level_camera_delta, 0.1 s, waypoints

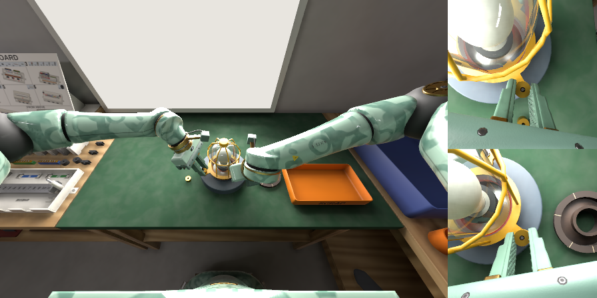R 66 455 282, -9 89 44, 97 -2 24, 19. L -75 455 298, 42 90 -13, -28 -1 -96, 19. Base. Head 0 49. Camera 525, 0 75 66, 100 0 0

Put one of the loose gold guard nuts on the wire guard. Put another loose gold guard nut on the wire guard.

R497499500500520501481 L500499502501520500482 B500500501 E499500
